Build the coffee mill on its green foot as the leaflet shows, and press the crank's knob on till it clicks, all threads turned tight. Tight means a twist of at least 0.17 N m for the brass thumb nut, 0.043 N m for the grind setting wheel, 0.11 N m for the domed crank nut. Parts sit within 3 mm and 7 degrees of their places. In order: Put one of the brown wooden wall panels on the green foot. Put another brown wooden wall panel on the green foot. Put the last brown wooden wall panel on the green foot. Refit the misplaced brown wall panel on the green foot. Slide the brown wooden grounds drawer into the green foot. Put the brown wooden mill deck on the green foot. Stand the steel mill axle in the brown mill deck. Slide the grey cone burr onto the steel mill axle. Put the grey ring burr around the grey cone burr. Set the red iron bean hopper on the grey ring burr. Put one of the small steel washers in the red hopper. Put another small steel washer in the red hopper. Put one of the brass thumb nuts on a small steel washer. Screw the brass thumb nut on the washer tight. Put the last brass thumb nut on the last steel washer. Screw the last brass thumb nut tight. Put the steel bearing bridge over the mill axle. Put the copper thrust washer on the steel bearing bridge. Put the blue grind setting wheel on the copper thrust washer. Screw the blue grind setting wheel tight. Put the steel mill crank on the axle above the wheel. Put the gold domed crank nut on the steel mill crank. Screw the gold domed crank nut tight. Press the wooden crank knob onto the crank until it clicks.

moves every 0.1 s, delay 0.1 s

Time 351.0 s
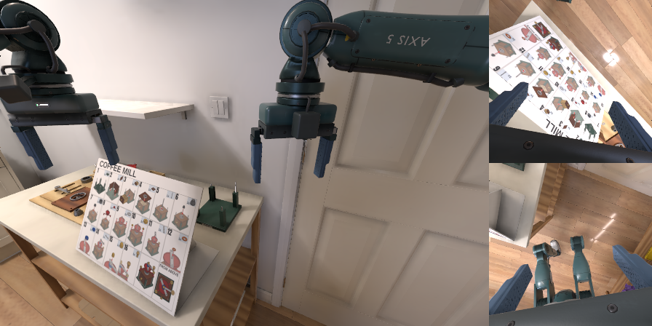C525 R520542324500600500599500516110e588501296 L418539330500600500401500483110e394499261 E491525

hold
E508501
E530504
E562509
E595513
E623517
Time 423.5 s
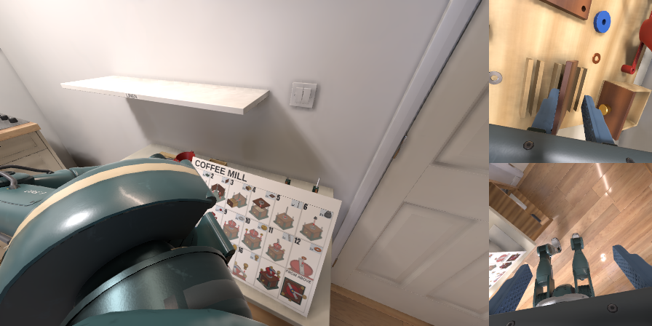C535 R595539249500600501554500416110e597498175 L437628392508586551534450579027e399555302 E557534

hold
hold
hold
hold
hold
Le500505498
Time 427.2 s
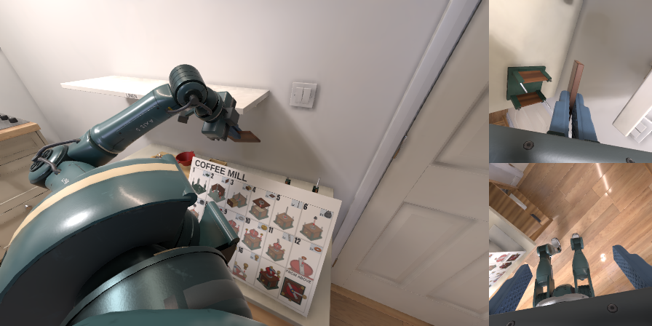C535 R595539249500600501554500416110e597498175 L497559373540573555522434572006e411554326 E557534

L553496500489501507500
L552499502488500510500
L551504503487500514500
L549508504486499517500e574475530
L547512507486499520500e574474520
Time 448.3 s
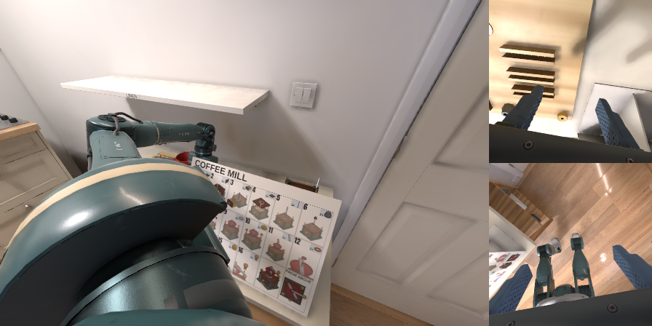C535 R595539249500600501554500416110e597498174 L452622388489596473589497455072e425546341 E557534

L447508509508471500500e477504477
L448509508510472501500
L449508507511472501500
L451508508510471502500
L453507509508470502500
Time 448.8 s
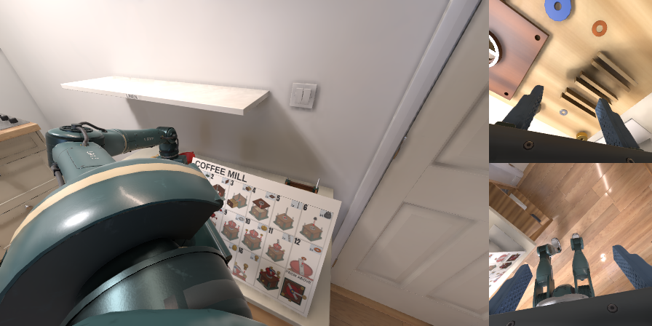C535 R595539249500600501554500416110e597498174 L424627392501599486600500507072e414547330 E557534

L454505510507470502500e495505494
L453505510505471501500e500508500
L453506510503473500500e506512507
L460506508501481500500
L471505505500490500500
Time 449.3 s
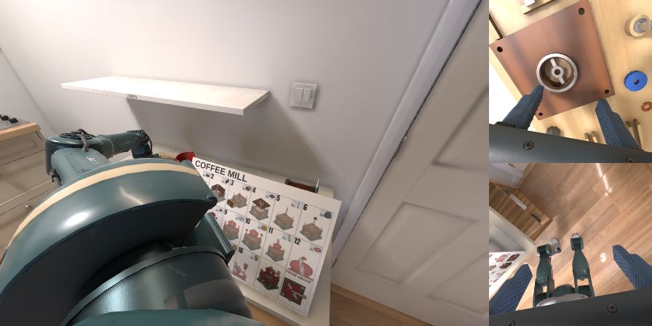C535 R595539249500600501554500416110e597498174 L399630397503600496582499557072e413550329 E557534

L484503502500496501500
hold
hold
hold
L499506501502500501500
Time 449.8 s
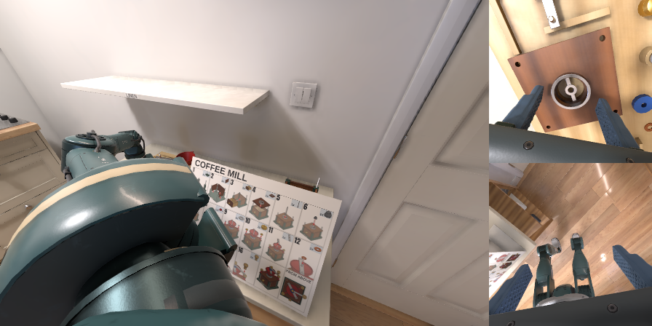C535 R595539249500600501554500416110e597498175 L393631397503600496579500561072e416553332 E557534

L499511502503500502500
L499512501502500502500
L500509501
L500505501
hold
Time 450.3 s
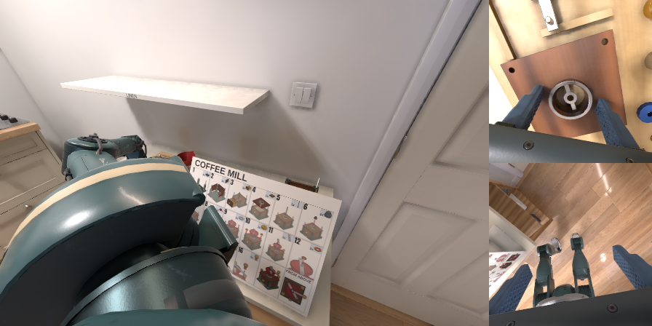C535 R595539249500600501554500416110e597498175 L392636398500600499579500562072e416554332 E557534

hold
L500500499500500500460
L500500500500500500460
L500500500500500500460
L500500500500500500460
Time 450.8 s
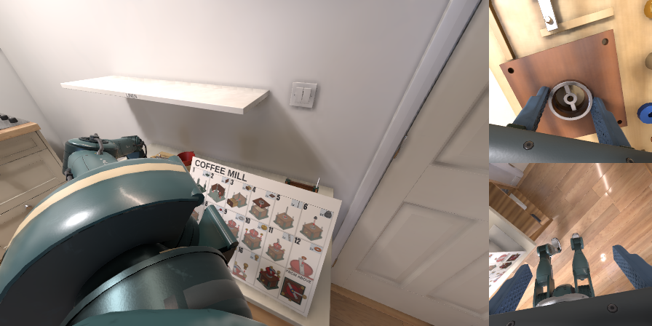C535 R595539249500600501554500416110e597498175 L392636398500600499579500562055e416554332 E557534

L500500500500500500490
L500500500500500500490
L500500500500500500490
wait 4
Le499505497
Le499508496
Le499512495
L499499501e500515495
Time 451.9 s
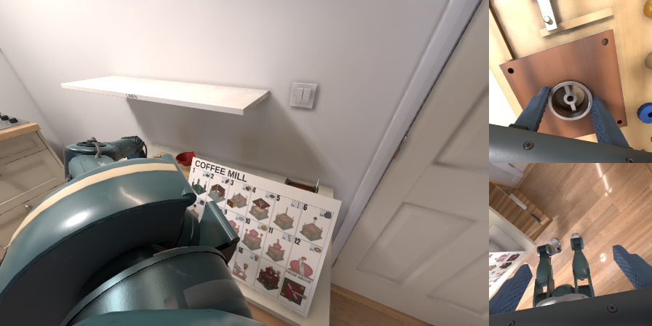C535 R595539249500600500554500416110e597498175 L393636398500600499579500561055e416557331 E557534

Le501516495
Le502515496
L500499500e502513496
L500498501501500501500e501513496
Le502513497
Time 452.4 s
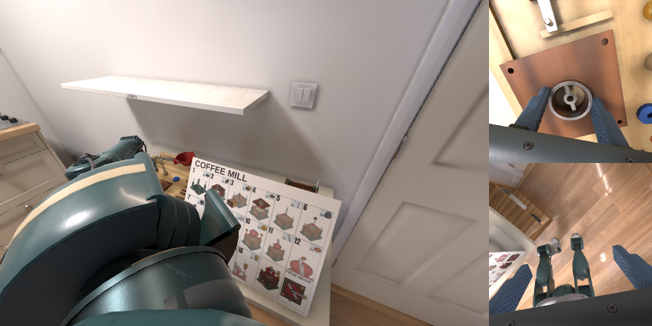C535 R595539249500600501554500416110e597498174 L392636398501600499579500562055e416564329 E557534

hold
hold
hold
L500488500
L500475499502500499500
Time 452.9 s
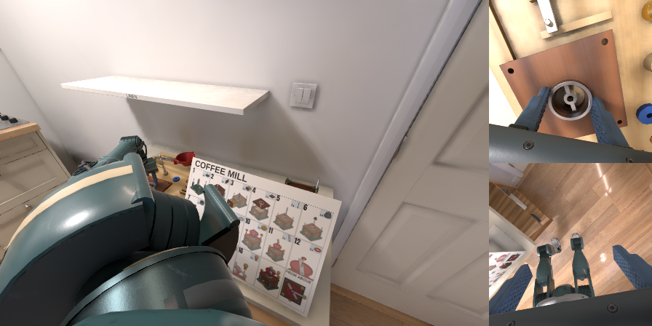C535 R595539249500600500554500416110e597498174 L392636398500600499579500562055e417568328 E557534

L502462495506500497500e480497476
L503453491510500496500e476501465
L506447489512501495500
L510445487512501494500
L515446486510501493500e488502472
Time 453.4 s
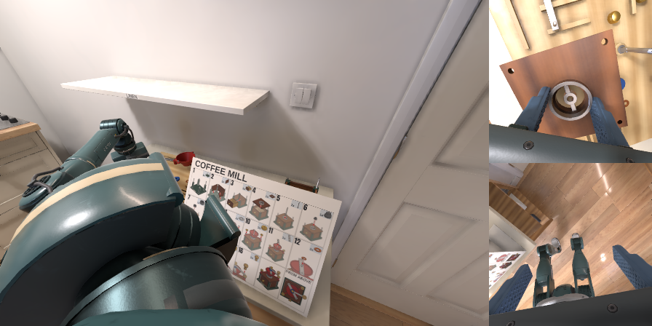C535 R595539249500600500554500416110e597498175 L394613394506599515579486560055e407566315 E557534

L520449485509501493500
L527453485507501493500
L532456484505501493500
L537459484504501494500e499503494
L541464484503501495500e498499495
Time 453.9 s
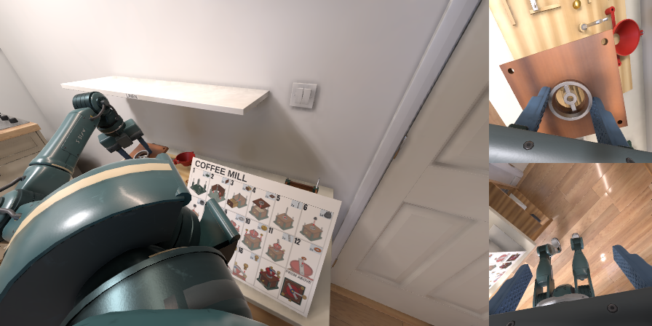C535 R595539249500600500554500416110e597498175 L407587386517594529577469556055e402566303 E557534

L546469484502501495500e496492495
L549473484e497491499
L551477485500501497500e496485500
L553480486
L554483486
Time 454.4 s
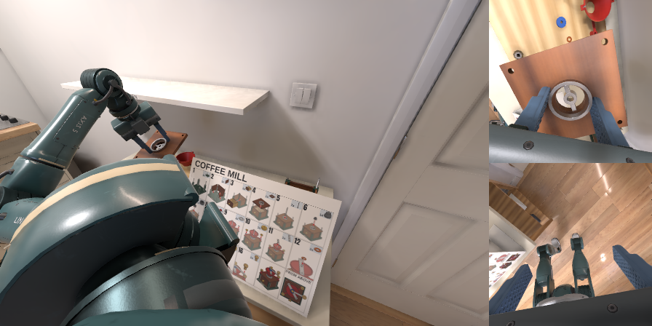C535 R595539249500600500554500416110e597498174 L432571378522592532576463554055e400563301 E557534

L554484486499501499500e501481514
L554487487499501500500e502477517
L555489488e506475523
L555490489499500501500e509475528
L555491490499500502500
